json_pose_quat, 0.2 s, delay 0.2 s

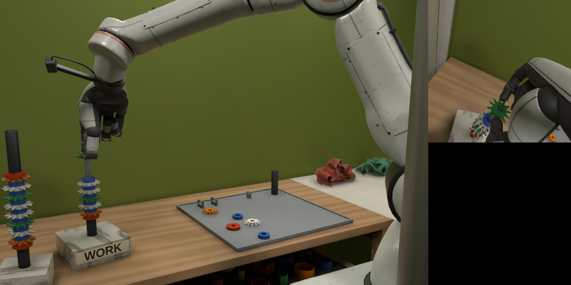R 602 440 235, 4 14 -99, 99 -10 3, 21, tips 24 37 155, 24 97 157, 9 63 96, -14 58 86, -30 57 77. Base. Camera -384 588 448, 89 -42 -19, -43 -90 -1
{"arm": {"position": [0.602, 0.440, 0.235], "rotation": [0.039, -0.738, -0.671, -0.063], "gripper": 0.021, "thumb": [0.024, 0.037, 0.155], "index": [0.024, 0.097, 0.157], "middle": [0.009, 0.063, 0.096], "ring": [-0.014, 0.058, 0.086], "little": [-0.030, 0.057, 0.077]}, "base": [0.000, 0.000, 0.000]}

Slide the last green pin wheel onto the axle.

{"arm": {"position": [0.601, 0.441, 0.206], "gripper": 0.006, "thumb": [0.024, 0.041, 0.154], "index": [0.025, 0.093, 0.155], "middle": [0.009, 0.062, 0.096], "little": [-0.030, 0.057, 0.078]}}
